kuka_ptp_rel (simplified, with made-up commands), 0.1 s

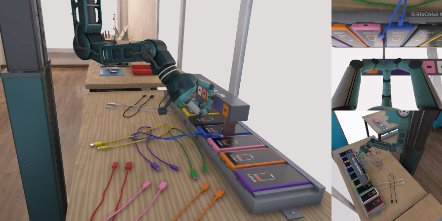R joints 49 -6 106 -5 -55 -87, 417 -268 145, 82 -5 -58, 34 85 41, 0, tips 0 -8 138, 6 4 138, -7 4 137. Torso joints 825. Base. Camera 61 -925 412, 29 89 -36, 95 -30 4

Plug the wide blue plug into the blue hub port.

PTP_REL {A1 -0.38, A2 0.03, A3 0.07, A4 -0.32, A5 -0.12, A6 0.44}
